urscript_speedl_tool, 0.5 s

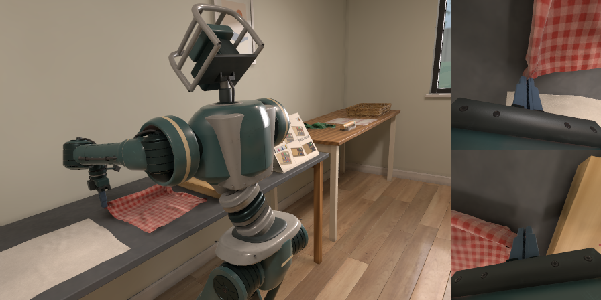R -323 476 1359, -16 99 0, 30 5 95, 2. L -544 481 1126, 0 100 0, 63 0 -77, 2. Base. Camera 1336, -2 25 97, 100 8 0

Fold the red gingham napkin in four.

speedl(in_tool([-0.001, 0.005, -0.006, 0.12, 0.09, 0.62]), a=5) # right
rq_move(243) # right
speedl(in_tool([0.000, -0.001, -0.005, 0.00, 0.00, 0.00]), a=5) # left
rq_move(255) # left
set_base([0.000, 0.000, 0.000])
